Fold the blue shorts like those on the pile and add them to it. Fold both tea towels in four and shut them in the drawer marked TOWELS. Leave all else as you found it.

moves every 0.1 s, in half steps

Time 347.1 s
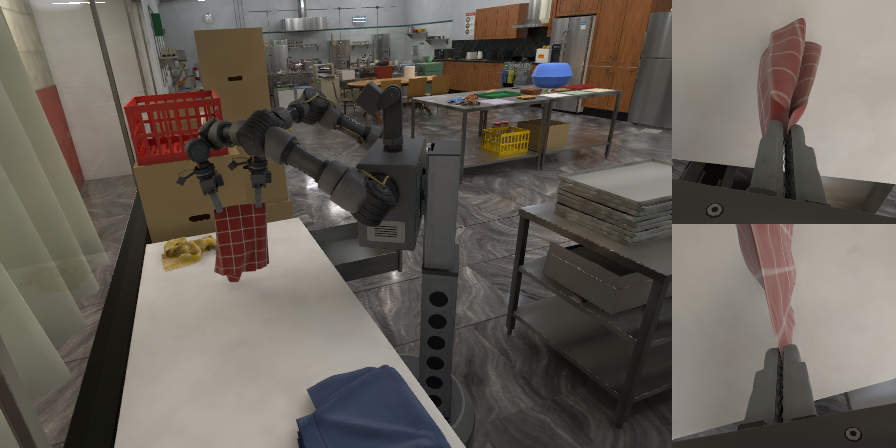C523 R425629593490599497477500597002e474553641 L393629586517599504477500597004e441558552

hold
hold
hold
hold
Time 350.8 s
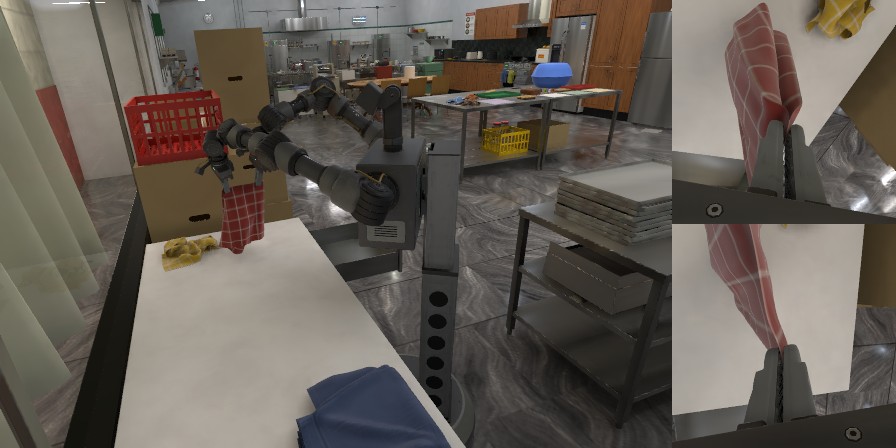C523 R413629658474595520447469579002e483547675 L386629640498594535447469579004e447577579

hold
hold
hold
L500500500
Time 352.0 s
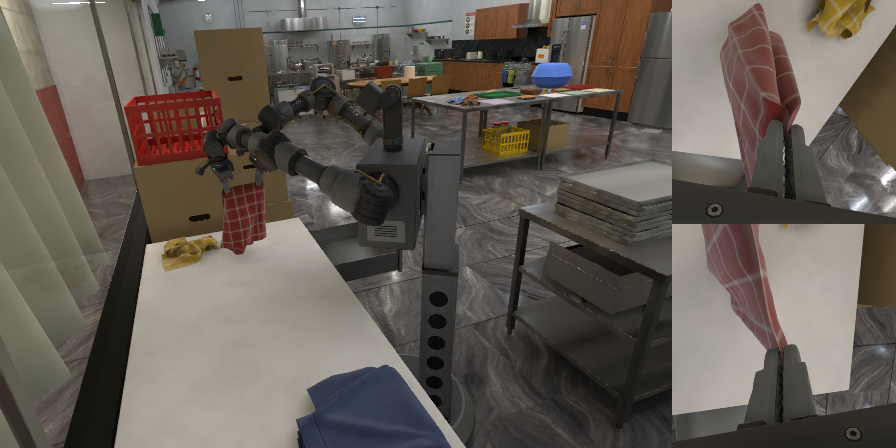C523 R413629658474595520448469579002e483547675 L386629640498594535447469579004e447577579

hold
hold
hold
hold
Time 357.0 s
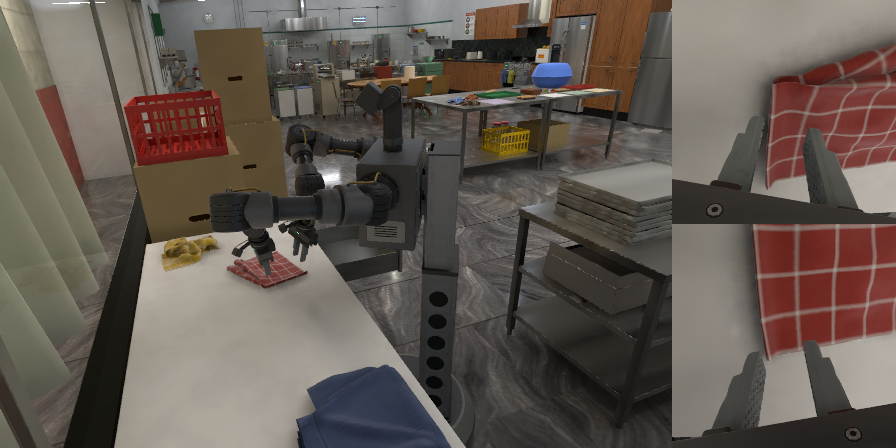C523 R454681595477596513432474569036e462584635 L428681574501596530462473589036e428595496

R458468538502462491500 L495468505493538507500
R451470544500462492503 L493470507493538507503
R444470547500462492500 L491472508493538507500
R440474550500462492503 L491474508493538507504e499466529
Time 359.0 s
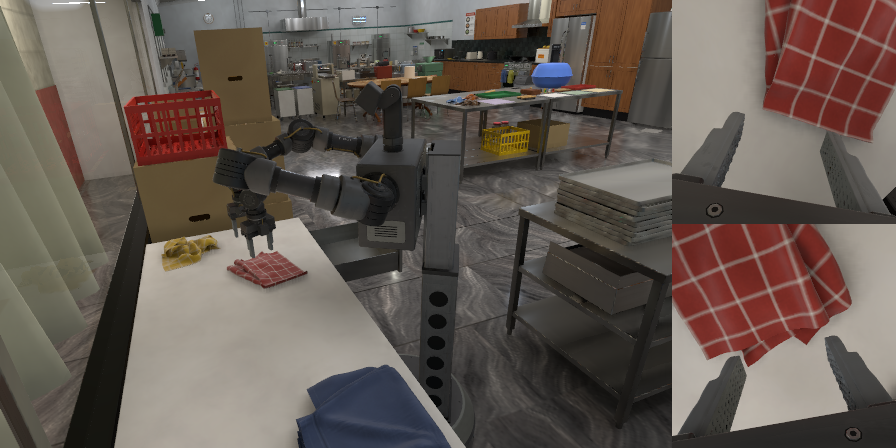C523 R402668622499600499412498453065e462581646 L425668581498600506578498563066e428575520

R468500502501480496500e494538448 L503498506497520505500
R478498500502484498500 L503498504496516503500
R488498500
hold
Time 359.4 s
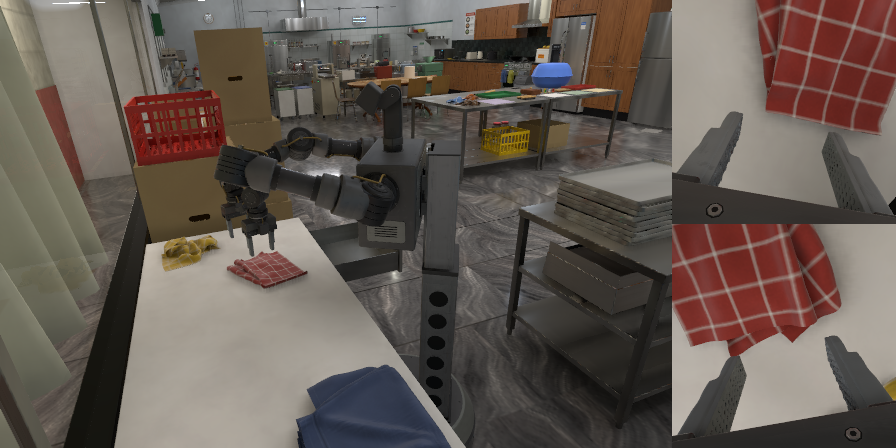C523 R398668622500600500417500445065e461586637 L425668581497600504583500555066e429573523

R498500500
hold
hold
R493488538503504506497 L494502534503508504497
R486476578506510509495 L488502567503516506495e503498560
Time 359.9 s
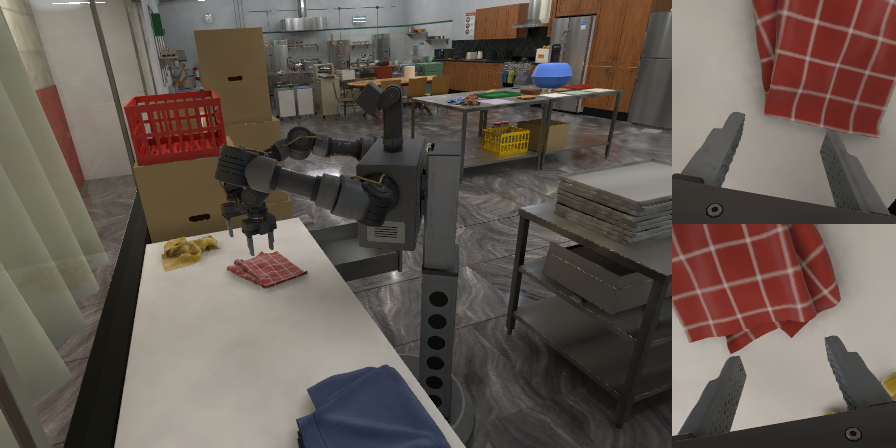C523 R397667626498600502416499446065e461586638 L424668584496600505585500553061e429574524

R481468605507514513500e500478575 L485504592501522508500
R484474607506514511496e503484571 L484504597501522508497
R482478601507514513500 L481508593501522508500
R482482597509516513500 L478510588503520507500
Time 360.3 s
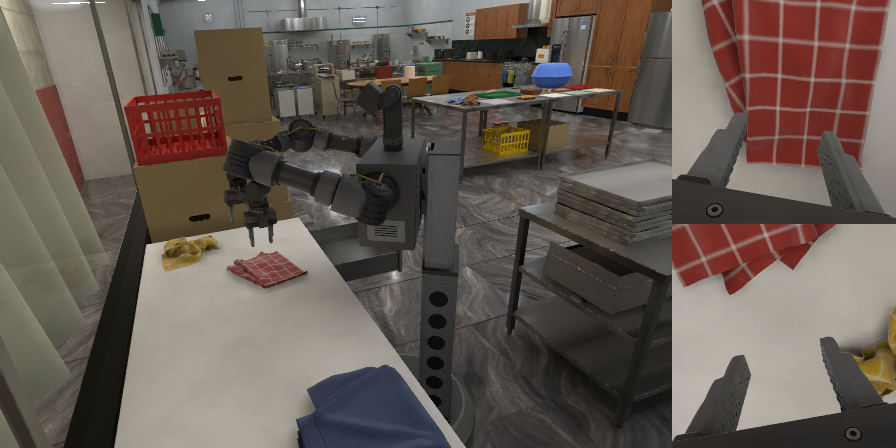C523 R394662646490599506411494454058e462582653 L421669603492599507592504540058e430574540

R483486593509516513500 L478510588504520509500
R485492594506514511496 L479512592504522509496
R487498592504514511500 L477516594504522511500
R485500592504514511500 L475520594507522513500
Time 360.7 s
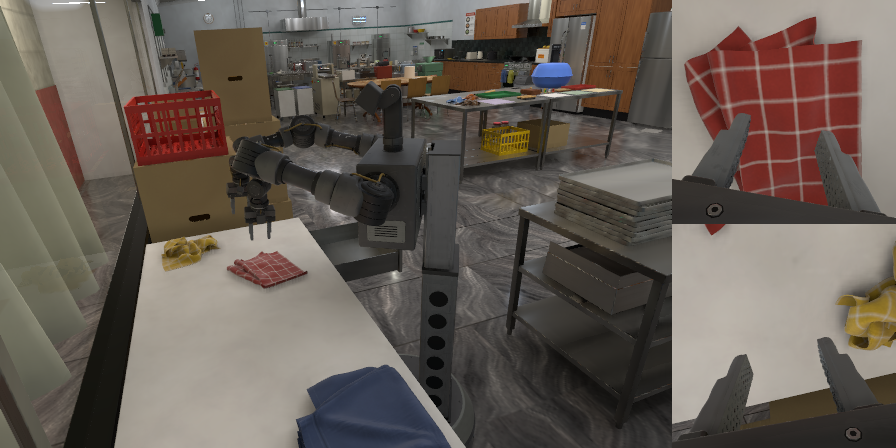C523 R391661664483598511408489463054e463580664 L416672621487599511596509527054e433578556

R484500588505516513500e508512553 L473526593507522513500
R485498584506514511497e509518549 L472530589507522513497
R489500573504512511500 L474530580504520511500
R493500562503510507500 L480526569504516509500
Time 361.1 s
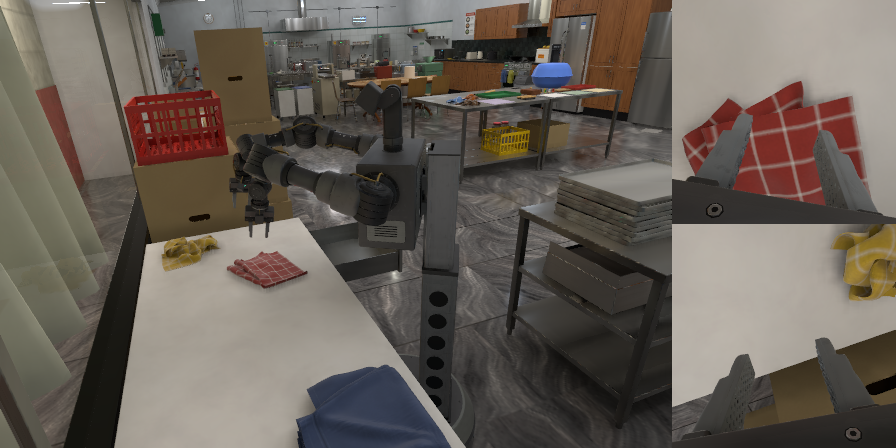C523 R388661680477596516406482471051e465583673 L411678638482597516598516513051e438585570

R494500546503510507500 L484520554503512507500
R496498531 L488516535503508506500
R497500515 L493508518
R499498506500502502500 L497504505500502502500
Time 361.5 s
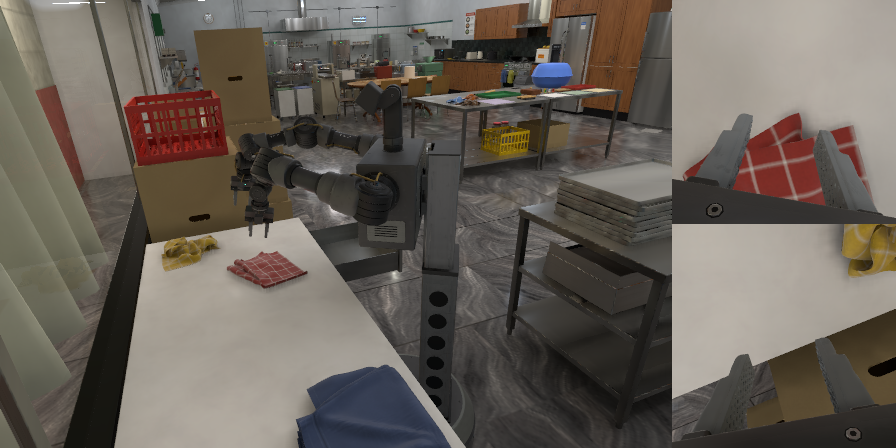C523 R387661686475595518405480474051e465584677 L410680644480596518598519508051e442589577

R500500500
R500498500500500500500
hold
hold
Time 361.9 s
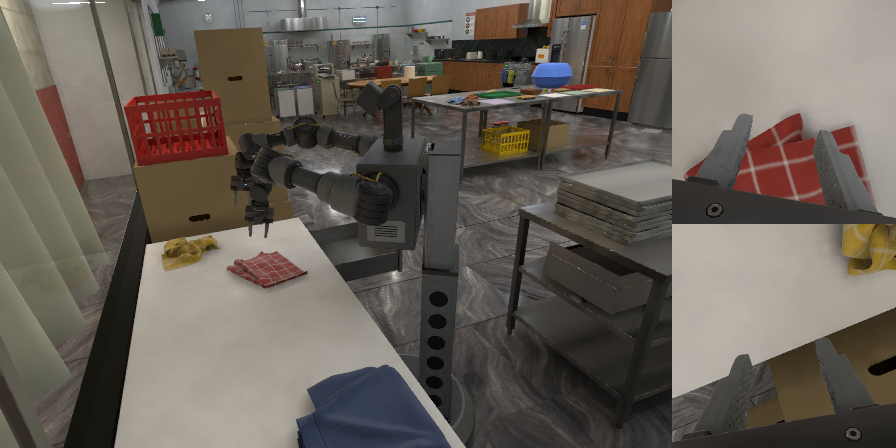C523 R387660686475595518405480474051e465584677 L409680644480596518598519508051e442589577

hold
L501510496504488497500
L501522494505476493500
L500530490506470489500
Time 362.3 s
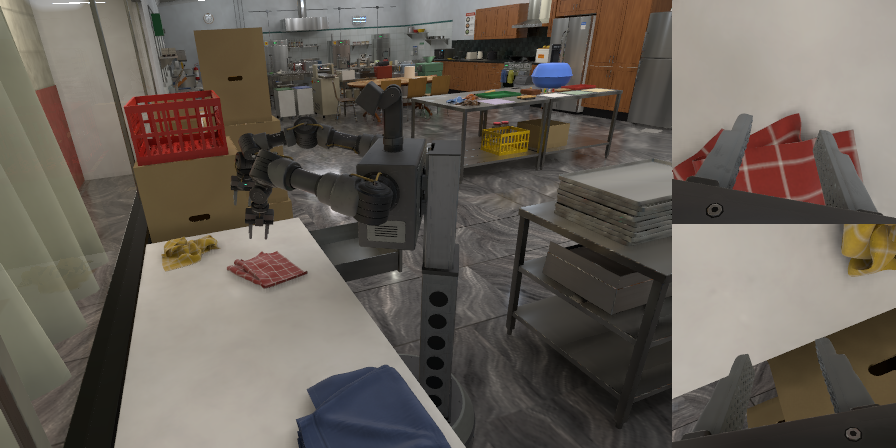C523 R387660686475595518405480474051e465584677 L409683643481596518597516518051e441591576

R500500498 L499530492506470489500
L499530492508468488500
L501530494508468490497
L499528494506470491500
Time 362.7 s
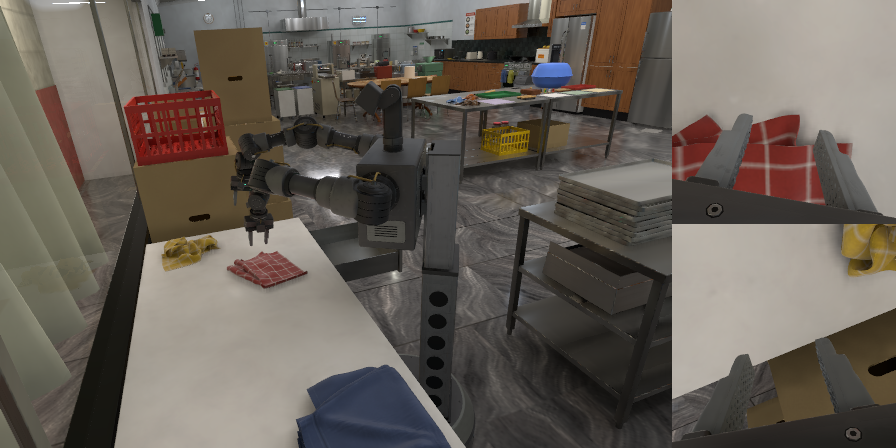C523 R387661686475595518405480474051e465584677 L409689642484597519592508539048e439597574

L501530496506470489500
L500530498506472491500
L502532500505476493500
L500530500503486495500
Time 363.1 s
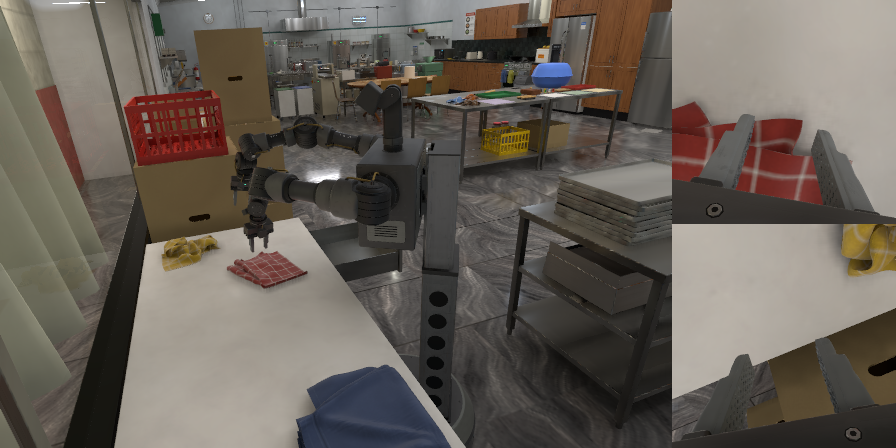C523 R387661686475595518405480474051e465584677 L409695641486597520584501555048e438603573

L502528500
L500524500
L502522502
L500518502
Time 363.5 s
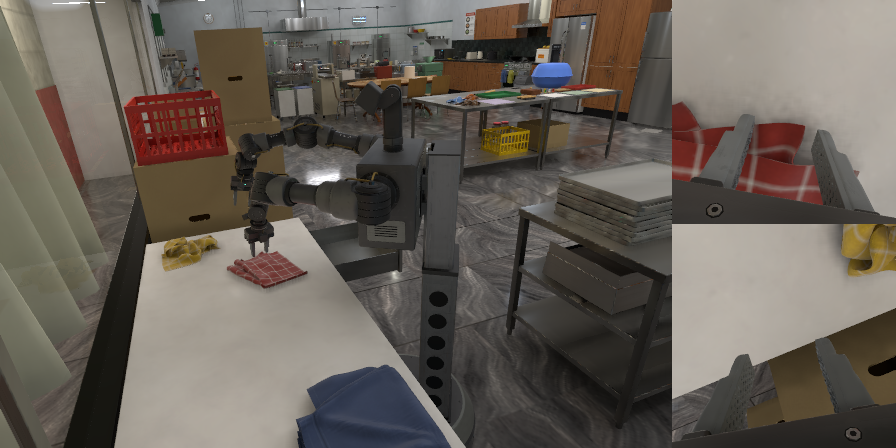C523 R387661686475595518405480474051e465584677 L409700641487597520583500555048e438607574

L500512500
L500506498
hold
L500502498500500500492
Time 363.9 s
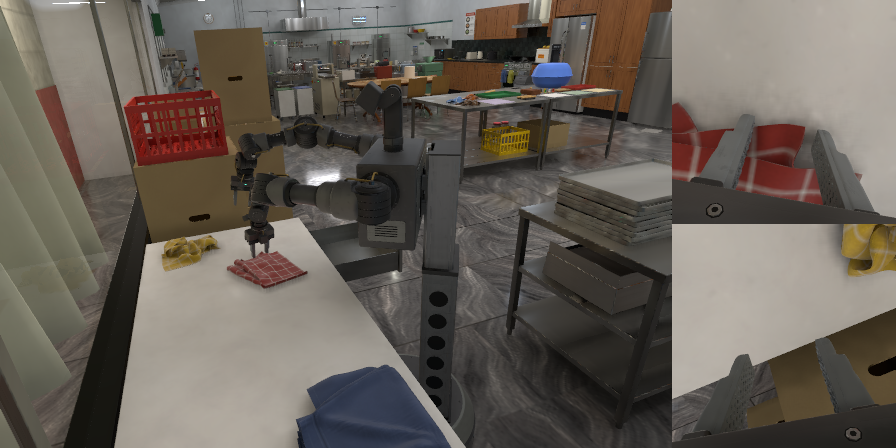C523 R387660686475595518405480474051e465584677 L409701641487597520583500555048e439608574

hold
L500502500
hold
L500502500500500500492
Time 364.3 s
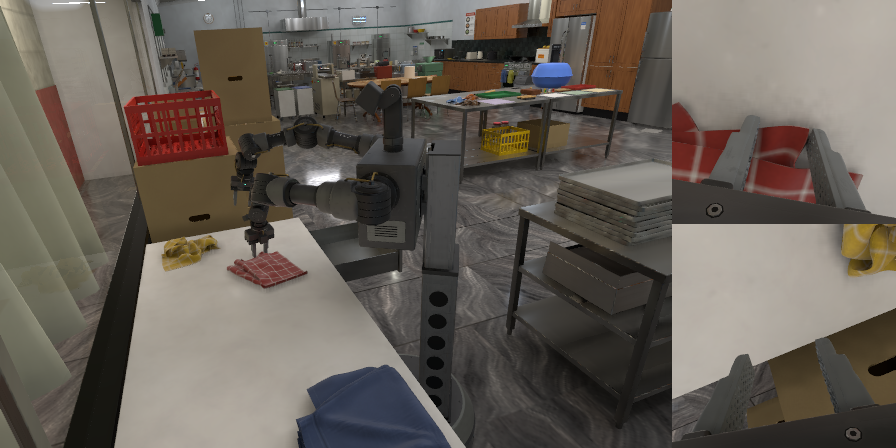C523 R387661686475595518405480474051e465584677 L409701641486597520583500555033e439608574

hold
hold
hold
L500502500500500500492
hold
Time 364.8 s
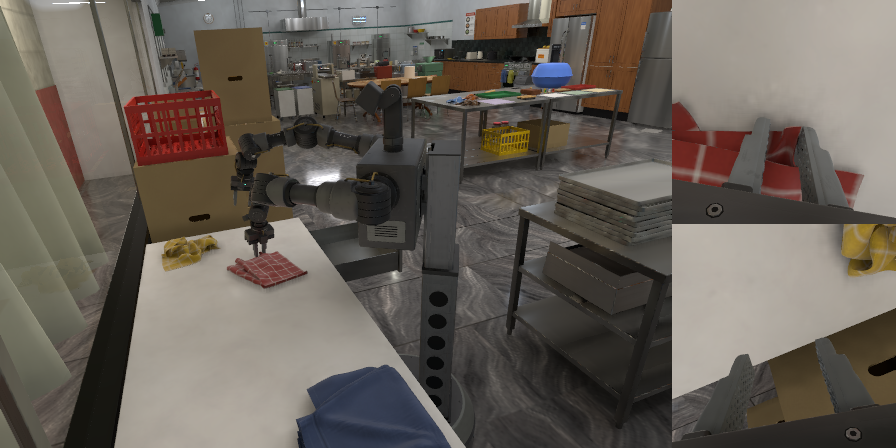C523 R387661686475595518405480474051e465584677 L409701641486597520583500555024e439608574

hold
hold
L500502500500500498492
hold
hold
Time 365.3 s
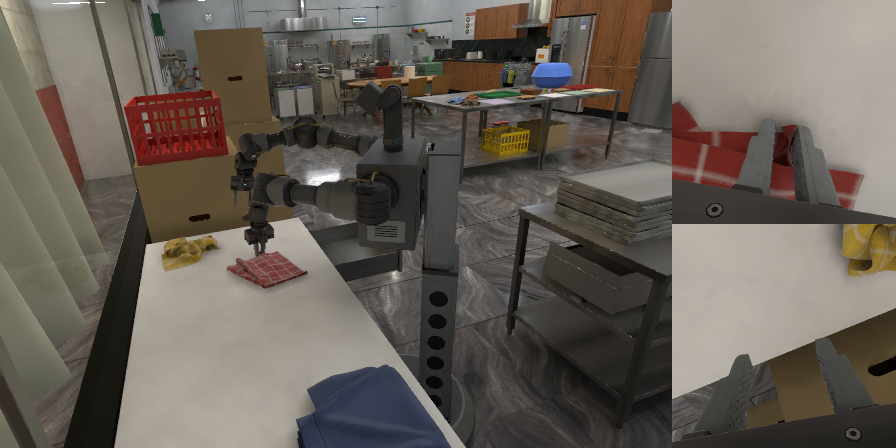C523 R387660686475595518405480474051e465584677 L409701641487597520583500555016e439608575

hold
L502502500502500500492
L502502500502500500492
L500502500
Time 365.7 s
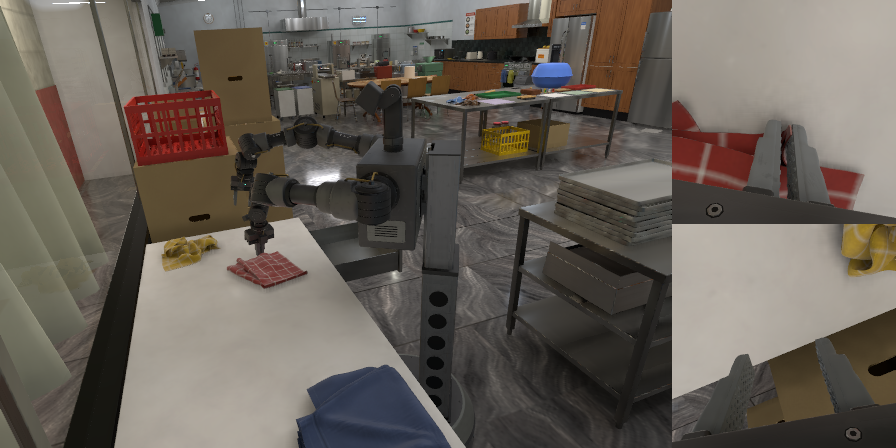C523 R387661686475595518405480474051e465584677 L409701641487597521583500555007e438608574

hold
hold
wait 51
L502488498
L505474495
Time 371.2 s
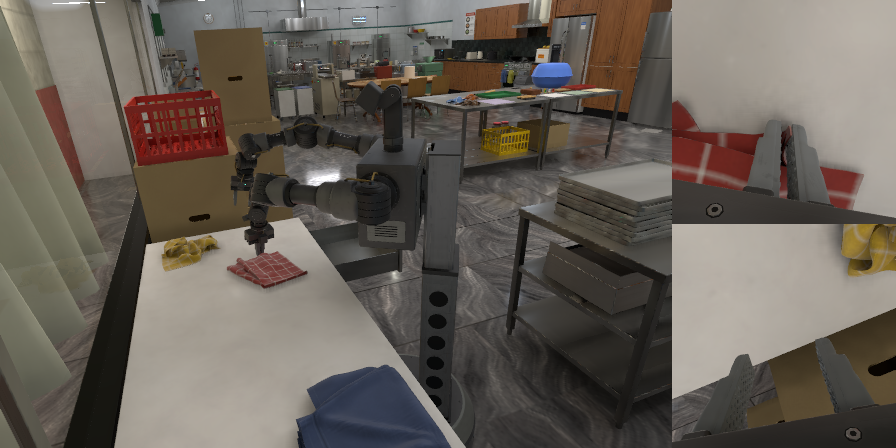C523 R387661686475595518405480474051e465584677 L409700641487597520583499555006e438608574

L505464495500500500495
L507464495
L505468493
L503472493
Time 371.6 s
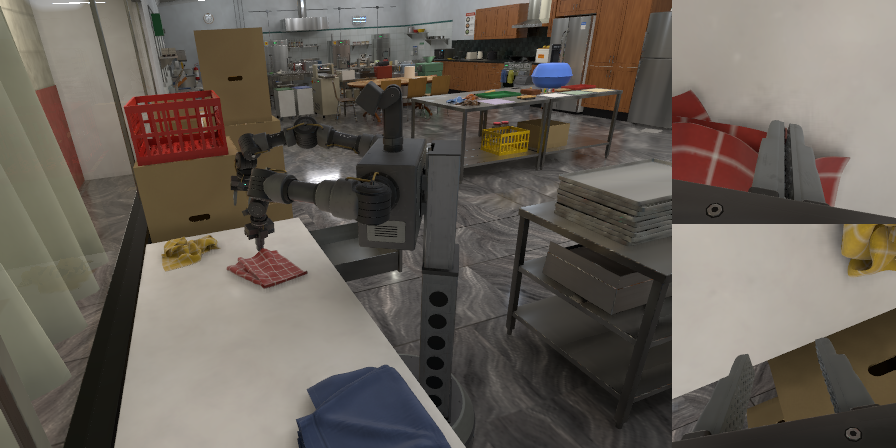C523 R387660686475595518405480474051e465584677 L410694640487597520583500555002e437603571

L502480498
L502486500
L504492499
hold
